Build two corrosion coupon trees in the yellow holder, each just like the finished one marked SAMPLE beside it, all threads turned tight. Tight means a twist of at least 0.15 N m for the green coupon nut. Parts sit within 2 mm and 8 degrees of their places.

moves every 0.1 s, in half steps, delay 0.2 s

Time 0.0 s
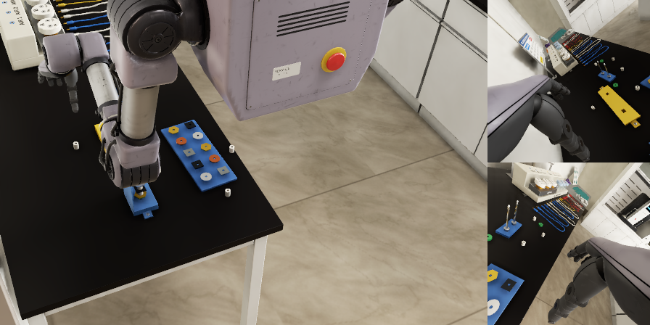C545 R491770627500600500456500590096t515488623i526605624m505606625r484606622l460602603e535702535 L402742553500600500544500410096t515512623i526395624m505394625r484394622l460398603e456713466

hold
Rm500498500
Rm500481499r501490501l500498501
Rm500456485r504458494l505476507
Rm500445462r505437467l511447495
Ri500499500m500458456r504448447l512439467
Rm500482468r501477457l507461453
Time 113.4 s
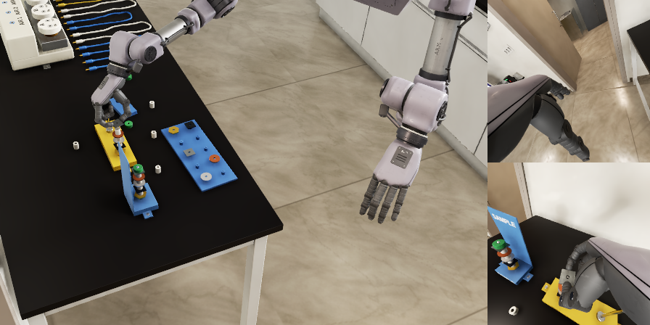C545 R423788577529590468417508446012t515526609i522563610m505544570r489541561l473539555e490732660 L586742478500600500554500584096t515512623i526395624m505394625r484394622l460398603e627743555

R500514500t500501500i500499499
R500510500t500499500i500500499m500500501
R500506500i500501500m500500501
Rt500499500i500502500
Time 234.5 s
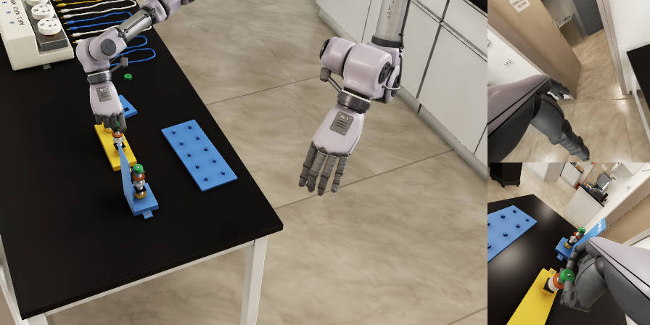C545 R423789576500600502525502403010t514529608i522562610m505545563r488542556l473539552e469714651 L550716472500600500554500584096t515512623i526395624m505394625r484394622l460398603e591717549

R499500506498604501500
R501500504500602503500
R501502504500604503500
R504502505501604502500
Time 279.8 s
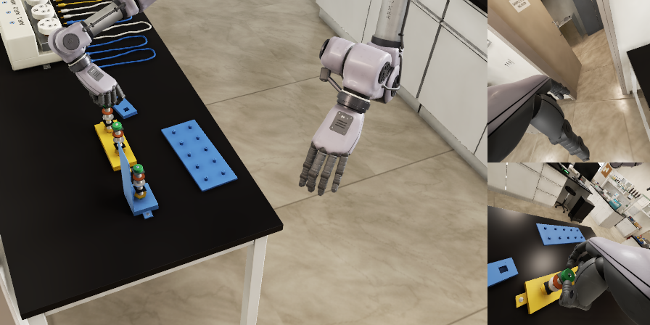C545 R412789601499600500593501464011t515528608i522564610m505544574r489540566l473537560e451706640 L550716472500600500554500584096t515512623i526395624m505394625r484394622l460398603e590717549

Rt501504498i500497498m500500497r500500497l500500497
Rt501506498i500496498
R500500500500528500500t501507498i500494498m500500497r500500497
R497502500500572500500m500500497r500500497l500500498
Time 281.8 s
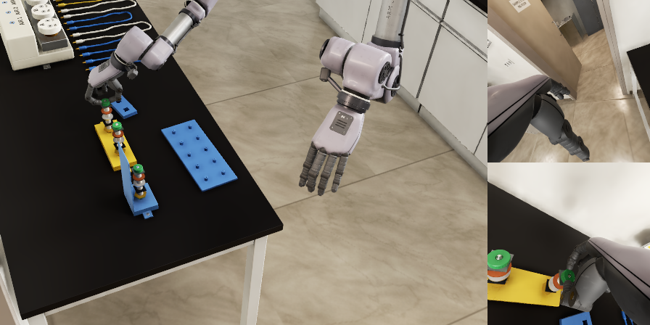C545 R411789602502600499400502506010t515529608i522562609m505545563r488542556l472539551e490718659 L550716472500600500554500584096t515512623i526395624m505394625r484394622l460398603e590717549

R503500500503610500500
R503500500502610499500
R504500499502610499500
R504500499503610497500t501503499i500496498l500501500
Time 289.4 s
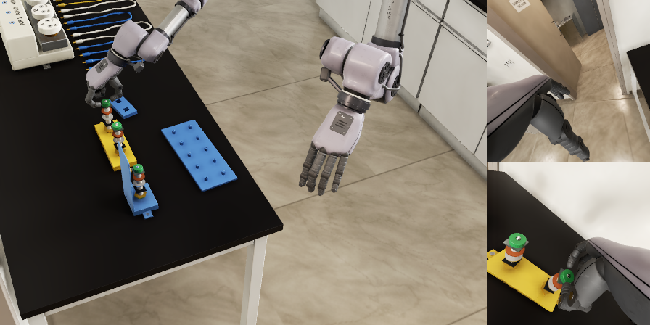C545 R411789602501600502422502437017t515524608i523568610m505544573r489540565l473538559e482712672 L550716472500600500554500584096t515512623i526395624m505394625r484394622l460398603e590717549

R499498498500412500500
R500498497500412500500
R500498497499412498500
R500498497499406498500
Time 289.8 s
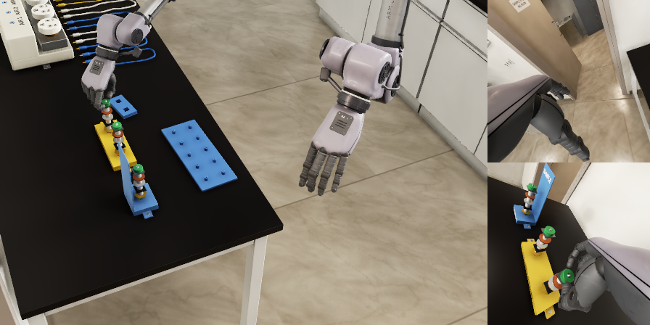C545 R411789602499600502477502403017t515524608i523568610m505544574r489540566l473538559e468706675 L550716472500600500554500584096t515512623i526395624m505394625r484394622l460398603e590717549

R501496494499396498500
R501496494499388496500
R502498496499388496500
R505498496500388497500
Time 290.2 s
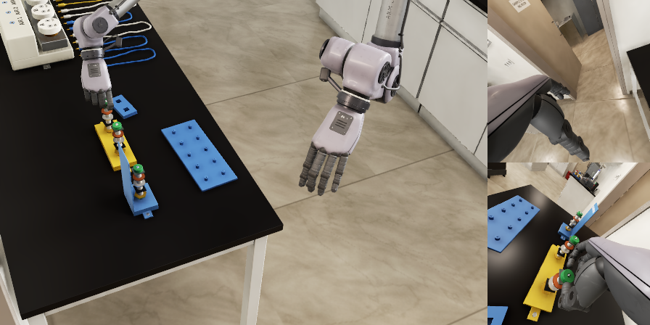C545 R411789601498600501550502413017t515524608i523568610m505544574r489540566l473538559e456704662 L550716472500600500554500584096t515512623i526395624m505394625r484394622l460398603e590717549

R506498498502390499500
R504500499502388499500
R506502501502388499500i500499500
R504500499503414497500t500503500i500496500
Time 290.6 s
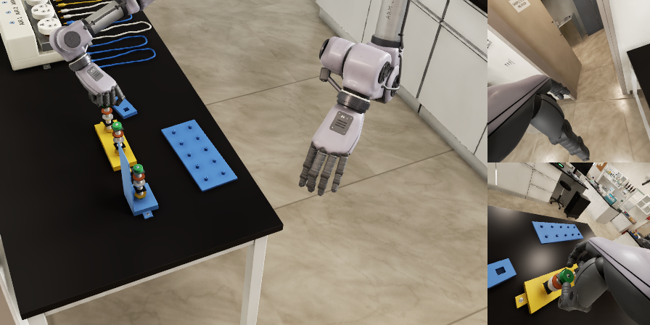C545 R412789601499600499597501477017t515524608i523568610m505544574r489540566l473538559e451706636 L550716472500600500554500584096t515512623i526395624m505394625r484394622l460398603e590717549

R503500500504462499500t500505500i499495500
Ri499495500
R501502502i499495500
Rt500498500i500498499
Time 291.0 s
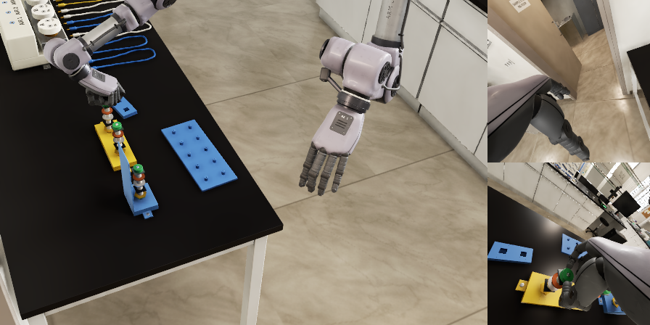C545 R412789601500600499599500516011t515528608i522564610m505544574r489540566l473538559e452705625 L550716472500600500554500584096t515512623i526395624m505394625r484394622l460398603e590717549

Rt501501499i500497498m500500498r500500499l500500499
Rt501505498i500495497m500500497r500500497l500500497
Rt501506498m500500497
Rt501507498i500494498m500500497r500500497
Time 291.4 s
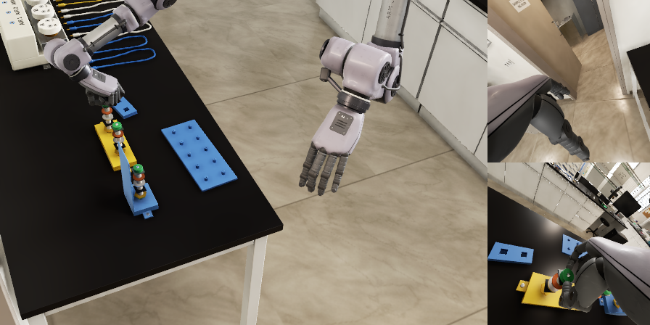C545 R413790601500600500599500516011t516527608i522562609m505544573r489540565l473538558e452705625 L550716472500600500554500584096t515512623i526395624m505394625r484394622l460398603e590717549

Rm500500497r500500497l500500498
R499500498500526500500t501512496i499489495m500500497l500500498
R496500498500568500500t502519492i498483490m500500497r500500497l500500498
R494500502500594500500t503520491i499482489m500500497r500501497l500501498
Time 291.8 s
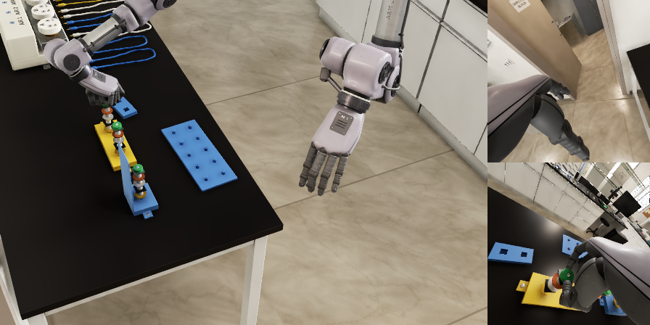C545 R412790600499600500600501502010t515528608i522562609m505544568r489540561l473538555e452705626 L550715471500600500554500584096t515512623i526395624m505394625r484394622l460398603e590717549

R494500502498604501500t504520491i499481489m500500497l500501498
R496500501497602500500m500500497r500501498l500501498
R497500503497606500500m500500497r500501498l500501498
R497500503498604501500
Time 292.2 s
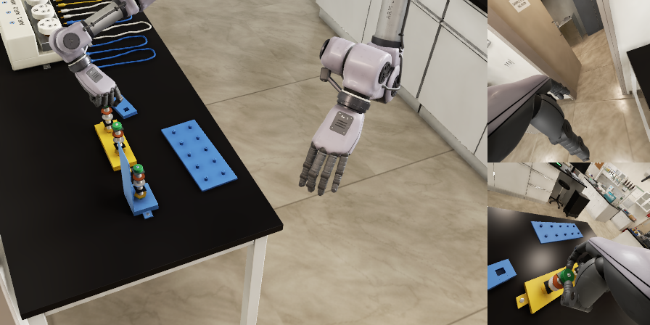C545 R411790601499600501580501440009t514529608i522562609m505544565r488541558l473539553e452706648 L550716472500600500554500584096t515512623i526395624m505394625r484394622l460398603e591717549

R498500504498602501500
R498500504496600501500m500501499r500501499l500501499
R498500504497598503500
R498500504498594501500
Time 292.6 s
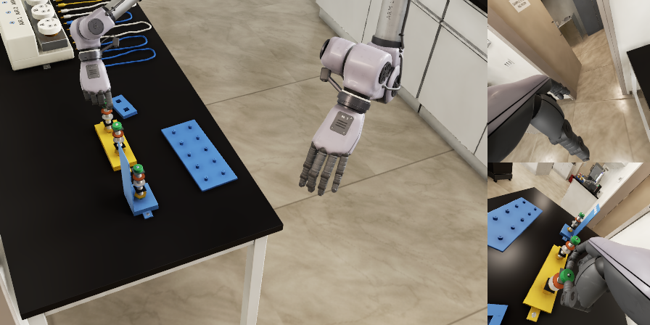C545 R411790601500600502507502400010t513529608i522562610m505544563r488542556l472540551e460704669 L550716472500600500554500584096t515512623i526395624m505394625r484394622l460398603e591717549

R501500504498592501500
R501500504500588503500
R501500502500584503500
R503500500500586503500
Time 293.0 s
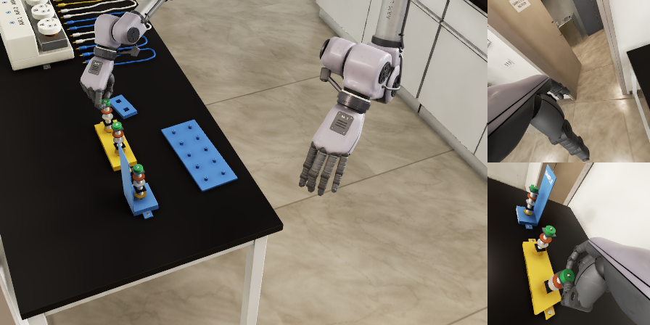C545 R410790602501600501450502413010t513529608i522562610m505545562r488543556l472540551e474708675 L550716472500600500554500584096t515512623i526395624m505394625r484394622l460398603e591717549

R504500502500590503500
R503500503501596502500
R503500503501602502500t506520490
R504500502501604502500
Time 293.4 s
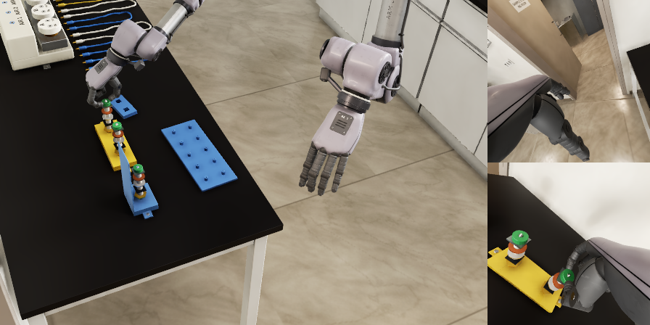C545 R411790603502600500407501464010t513529608i522562610m505545562r488543556l472540551e486715668 L550716472500600500554500584096t515512623i526395624m505394625r484394622l460398603e590717549

R504500502501604502500
R503500500503604500500
R504500499503604500500
R506500498503602500500
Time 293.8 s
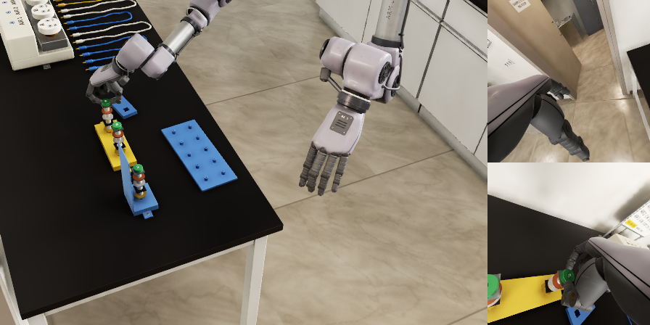C545 R411790603501600499408501540010t513529608i522562610m505545562r488543556l472540551e490720651 L550716472500600500554500584096t515512623i526395624m505394625r484394622l460398603e590717549

R506500498502604499500
R504500499503604497500
R504500499503590497500
R503500497502562499500t510520490
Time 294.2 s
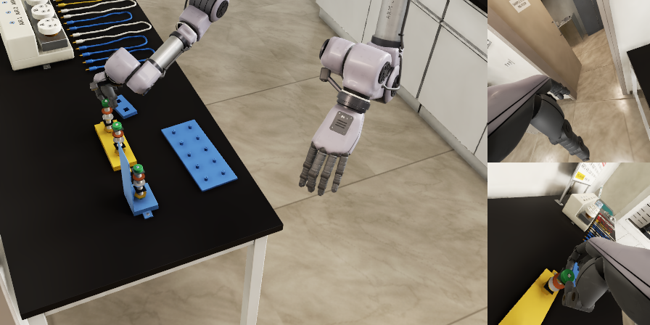C545 R412790603500600499461501592009t511529608i522562610m505545562r488543556l472540551e482720632 L550716472500600500554500584096t515512623i526395624m505394625r484394622l460398603e590717549

R503500500502536499500
hold
hold
hold
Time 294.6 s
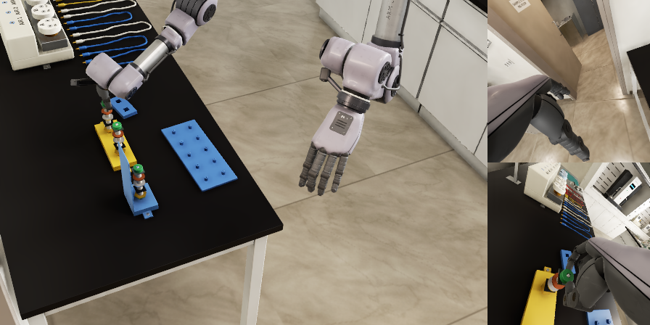C545 R413790603500600499490501599009t510529608i522561610m505545562r488543556l472540551e476718626 L550716472500600500554500584096t515512623i526395624m505394625r484394622l460398603e590717549

hold
R500500500
hold
Rt512520489
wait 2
Rt505511496i499490495
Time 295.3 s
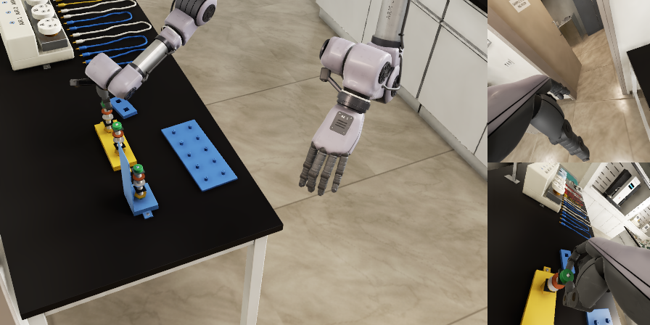C545 R413790603500600500490501599009t512529608i522561610m505545562r488543556l472540551e476717626 L550716472500600500554500584096t515512623i526395624m505394625r484394622l460398603e590717549

Rt499500500i500499500
Ri500501500
R500500500t499499500
Rt500499500i500501500
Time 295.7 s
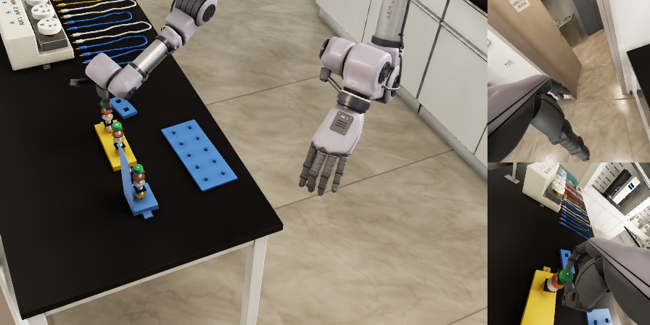C545 R413790603500600500490500600010t510528609i522562610m505545562r488543556l472540551e476717626 L550716472500600500554500584096t515512623i526395624m505394625r484394622l460398603e590717549

Rt500498500i500501500
Rt500494501i500505500m500500501
Rt503491500i501509499m500499505r500498505l500499504
Rt504495500m500498507r500499505l501497505
Rt504499499m500498508r500500506l501498506
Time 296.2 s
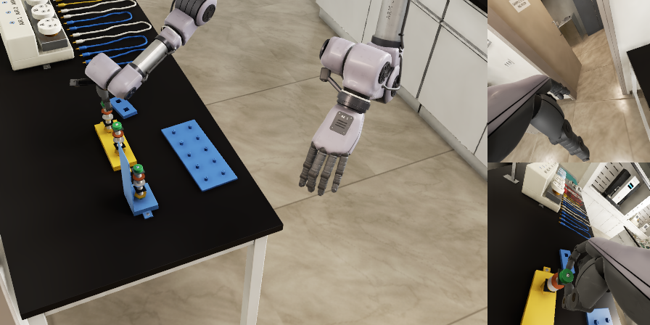C545 R413790603500600500490500600019t511522609i523567610m505545564r488542557l472540551e476717626 L550716472500600500554500584096t515512623i526395624m505394625r484394622l460398603e590717549

Ri500501500m500500506r500499506l500499505
Rm500501504
Rt501501500m500501503r500499503l500500502
hold
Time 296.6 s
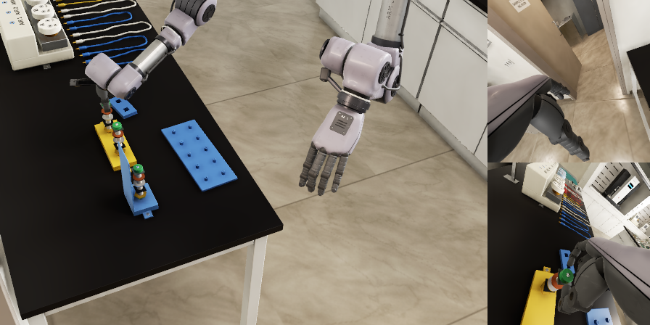C545 R413790603500600500490500600021t515521608i523571609m505543572r489540565l473538558e476717626 L550716472500600500554500584096t515512623i526395624m505394625r484394622l460398603e590717549

Rr500500501
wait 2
R498498501500468500500t500502500i500497500
R498498501501436502500m500500499r500500499
R500500503501422502500t500501500i500499500m500499500r500499500
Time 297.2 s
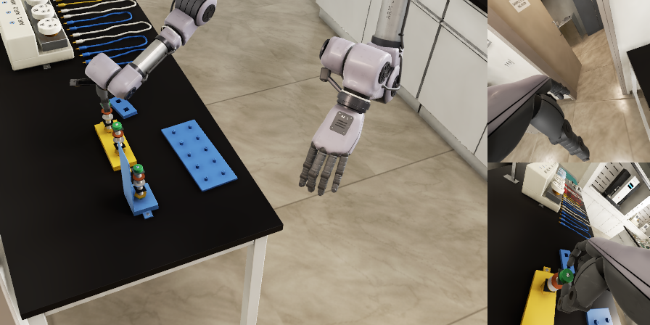C545 R412789602500600500481500598020t515522608i523571609m505544574r489540566l473538559e478718628 L550715472500600500554500584096t515512623i526395624m505394625r484394622l460398603e590717549

R497500503500422500500t500499500i500502500m500499500r500500501
R496500501498422501500m500500501r500500501
R498502501498426501500t500501500i500498500
R498500501498454501500t500504500i499494500
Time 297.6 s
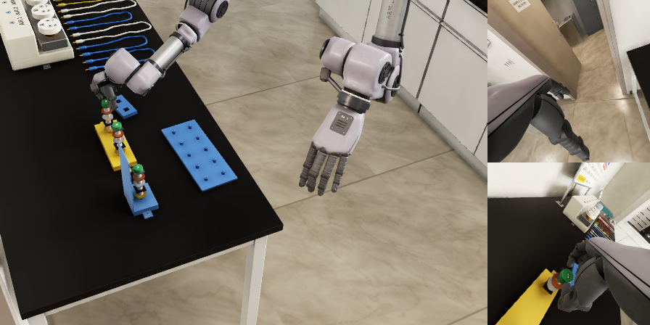C545 R412789603500600500430500572019t515523608i523571609m505543574r489540567l473538559e487721640 L550716472500600500554500584096t515512623i526395624m505394625r484394622l460398603e590717549

R497500500498484501500t500508500i499490500
Rt500509500i499495500
R501500502t500507500i499495500
Rt501497499i500498499m500500499r500500499
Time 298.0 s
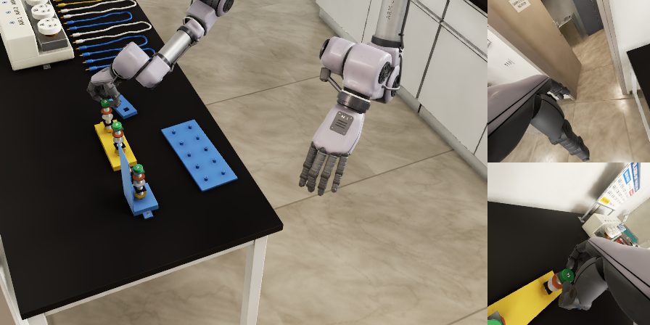C545 R411789603500600500417500556010t515528609i522564610m505543575r489540567l473538559e489721645 L550716472500600500554500584096t515512623i526395624m505394625r484394622l460398603e590717549

Rt501498498i500495497m500500497r500500497l500500499
Rt501502498i499493496l500500497
Rt501504498i500495497m500500497r500500497
Rt501507498i500494498m500500497r500500497
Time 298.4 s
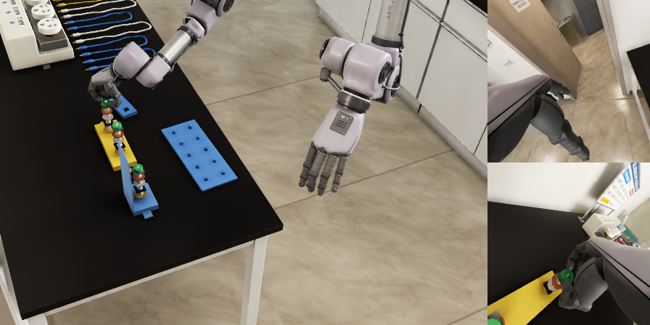C545 R412789603500600500417500556011t515526608i522561609m505544572r489540564l473538558e489721645 L550716472500600500554500584096t515512623i526395624m505394625r484394622l460398603e590717549

Rm500500497r500500497l500500498
Rm500500497r500500497l500500498
Rm500500497r500500497l500500498
Rm500500497l500501498
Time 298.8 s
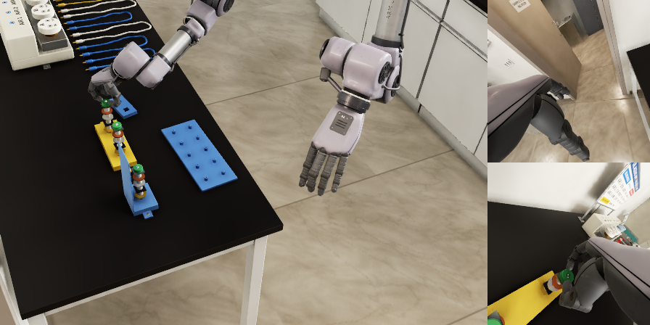C545 R412789603500600500417500556010t515527608i522561609m505544569r489540561l473538555e489721645 L550716472500600500554500584096t515512623i526395624m505394625r484394622l460398603e590717549

Rm500500497r500501497l500501498
hold
Rm500500497l500501498
R500502500500506500500t501508497i499491496m500501498r500502499
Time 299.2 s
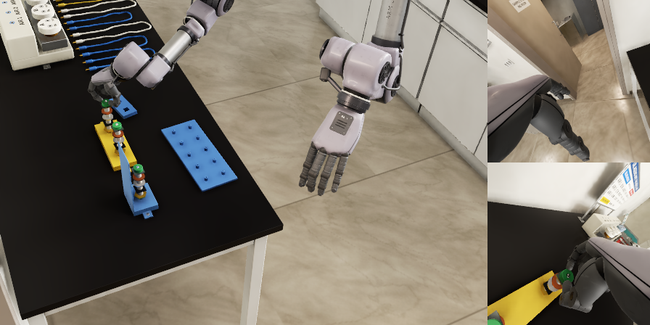C545 R412789603500600500417500556010t515527608i522562609m505544565r488541557l473539553e489721645 L550716472500600500554500584096t515512623i526395624m505394625r484394622l460398603e590717549

R502502499500536500500t502514495i499486493m500501499l500501500
R504502499500570500500t503519492i499482490l500501500
R505502496502586499500
R506502498502588499500t506520491i498481489m500500499
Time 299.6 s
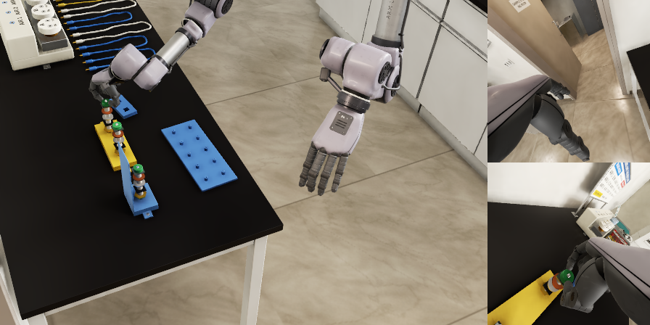C545 R412789603499600499434500575010t512528608i522561609m505545564r488543556l472540552e486721639 L550716472500600500554500584096t515512623i526395624m505394625r484394622l460398603e590717549

R503500497502572499500t508520491l500500499
R504502499502548499500t510520491
R504502499502526499500
hold
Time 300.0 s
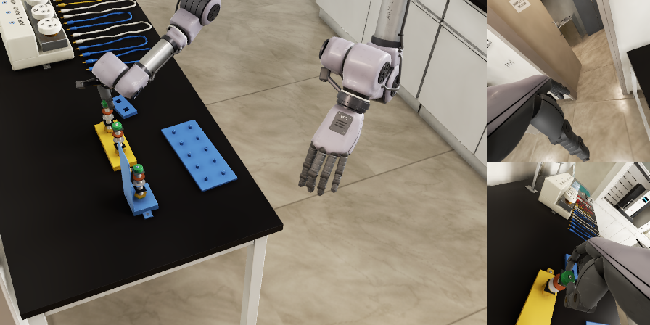C545 R412789603499600500480500598009t508529608i522560610m505545563r488543556l472540551e478718628 L550716472500600500554500584096t515512623i526395624m505394625r484394622l460398603e590717549

Rt513520490
hold
hold
hold
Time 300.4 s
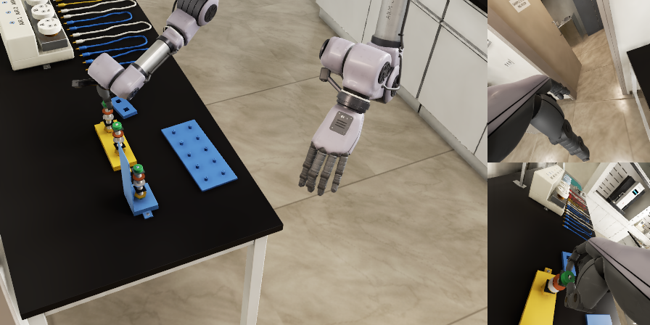C545 R412789603500600501484499599009t508529608i522560610m505545563r488543556l472540551e477718627 L550716472500600500554500584096t515512623i526395624m505394625r484394622l460398603e590717549

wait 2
Rt507511496i499490495
Rt499500500i500499500
Rt500499500i500501500
hold
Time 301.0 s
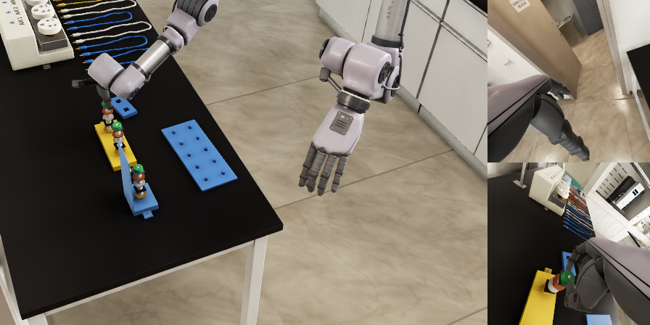C545 R412789603500600501484499599009t508529608i522560610m505545563r488543556l472540551e477718627 L550716472500600500554500584096t515512623i526395624m505394625r484394622l460398603e590717549

Rt501498500i500501500
Rt501498500i500501500
Rt501494500i501506500m500500501
Rt504492501i501511500m500499505r500498504l500499504
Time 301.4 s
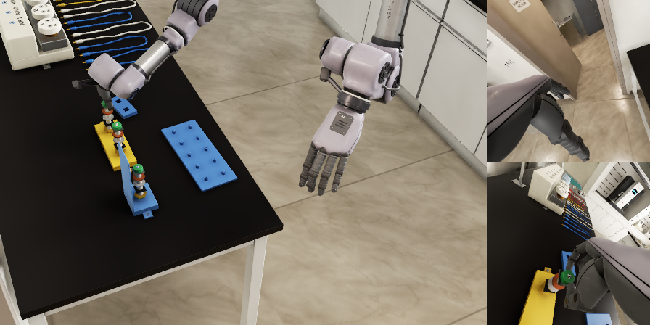C545 R413789603500600501484499599012t508527608i522562610m505545563r488543556l472540551e477718627 L550716472500600500554500584096t515512623i526395624m505394625r484394622l460398603e590717549

Rt506495500m500499506r500499505l501497505
Rt505499500i500504499m500500506r500499505l501498506
Rt504502500m500500506r500499506l500499505
Ri500499500m500500505
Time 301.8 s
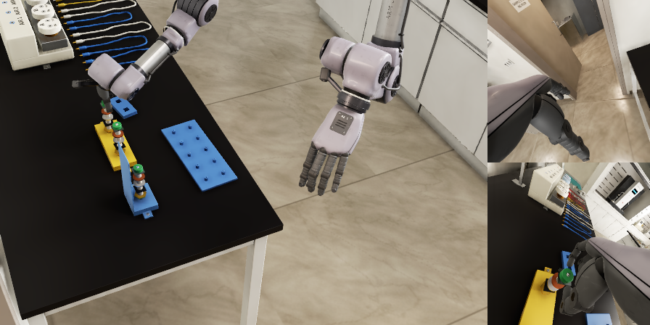C545 R413790602500600500484500599023t513520608i523572610m505544568r488541561l473538556e477718627 L550716472500600500554500584096t515512623i526395624m505394625r484394622l460398603e590717549

Rm500500504l500500502
Rl500500501
Rr500500501
hold
hold
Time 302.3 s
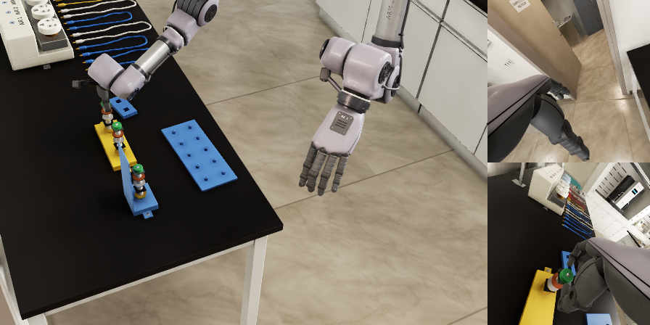C545 R413789602500600500484500599020t515522608i523571610m505544574r489540566l473538559e477718626 L550716472500600500554500584096t515512623i526395624m505394625r484394622l460398603e590717549

R500476500
R500448500
R498424501
R498410501
R500424500
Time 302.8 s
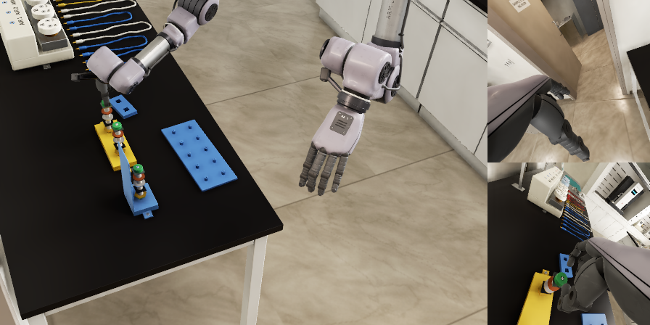C545 R413779603500600500484500599020t515522608i523571610m505544574r489540566l473538559e477718630 L550716472500600500554500584096t515512623i526395624m505394625r484394622l460398603e590717549

R500456500500500500500
R500484500
hold
hold
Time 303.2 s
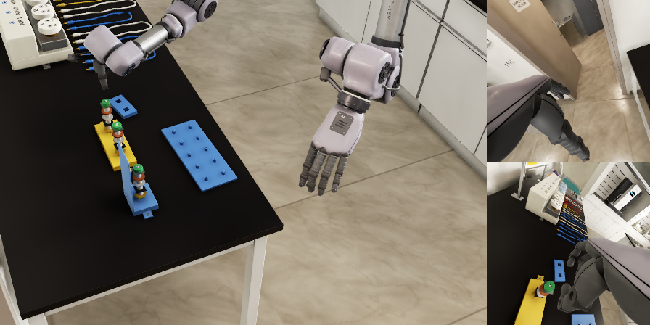C545 R412768603499600500484500599020t515522608i523571610m505544574r489540566l473538559e477718633 L550716472500600500554500584096t515512623i526395624m505394625r484394622l460398603e590717549

hold
hold
hold
hold
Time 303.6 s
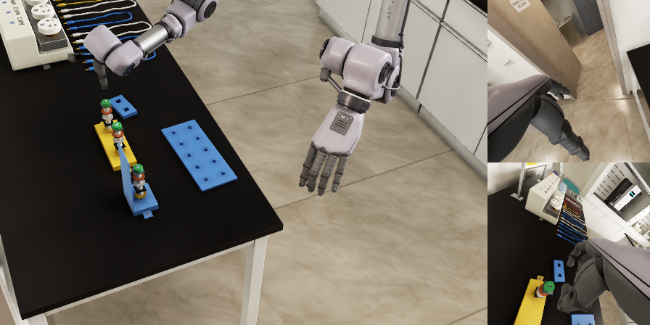C545 R412768603500600500484500599020t515522608i523571610m505544574r489540566l473538559e477718633 L550716472500600500554500584096t515512623i526395624m505394625r484394622l460398603e590717549

hold
hold
hold
hold
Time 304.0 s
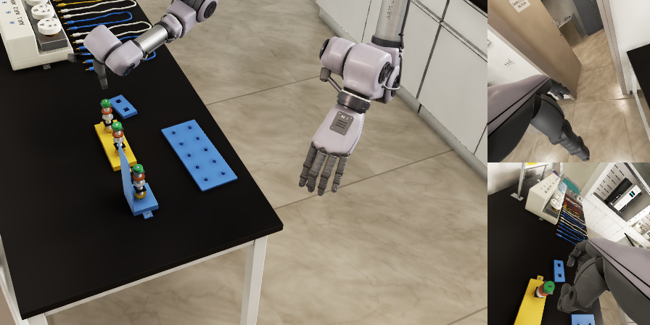C545 R412768603500600500484500599020t515522608i523571610m505544574r489540566l473538559e477718633 L550716472500600500554500584096t515512623i526395624m505394625r484394622l460398603e590717549

done
